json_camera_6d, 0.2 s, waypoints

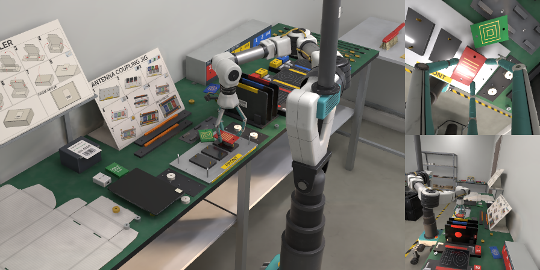R 100 -2 2405, 0 82 57, 59 -46 67, 73, tips 0 -45 200, 36 21 200, -36 21 200. Base. Camera 1368, 0 -84 -55
{"arm": {"position": [0.100, -0.002, 2.405], "rotation": [-0.808, -0.337, 0.484, 0.590, -0.458, 0.665], "gripper": 0.073, "thumb": [0.000, -0.045, 0.200], "index": [0.036, 0.021, 0.200], "middle": [-0.036, 0.021, 0.200]}, "base": [0.000, 0.000, 0.000]}

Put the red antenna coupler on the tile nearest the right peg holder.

{"arm": {"position": [0.100, 0.006, 2.409], "rotation": [-0.789, -0.347, 0.507, 0.615, -0.443, 0.653], "gripper": 0.058, "thumb": [0.000, -0.035, 0.199], "index": [0.033, 0.015, 0.199], "middle": [-0.033, 0.014, 0.199]}, "base": [0.000, 0.000, 0.000]}
